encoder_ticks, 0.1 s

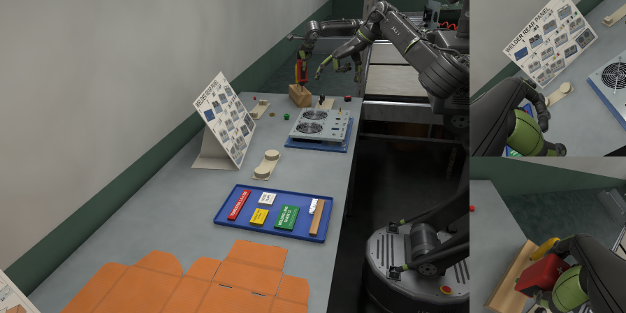R joints 101 31 -100 56 64 -91 87, 654 -343 199, -1 0 -100, 46 -89 0, 36, tips 15 21 124, 24 72 125, 6 72 125, -10 41 58, -21 41 53. L joints 127 69 -90 122 91 -90 54, 404 266 329, -1 -1 -100, -100 1 1, 61, tips 14 -6 125, 19 -31 88, 4 -132 119, -9 -33 68, -19 -34 62. Torso joints 423. Base. Camera 315 1497 690, 33 -82 -47, -94 -34 -7
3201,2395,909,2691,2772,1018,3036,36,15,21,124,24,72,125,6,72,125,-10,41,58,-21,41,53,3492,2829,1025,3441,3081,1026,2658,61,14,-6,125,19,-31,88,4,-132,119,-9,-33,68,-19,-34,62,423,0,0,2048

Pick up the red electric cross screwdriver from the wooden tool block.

3243,2382,893,2666,2799,1003,3008,21,19,58,110,22,53,120,5,54,118,-10,42,57,-21,41,51,3494,2829,1026,3441,3083,1024,2658,61,14,-5,125,19,-31,88,4,-132,119,-10,-33,67,-18,-34,62,422,0,0,2048
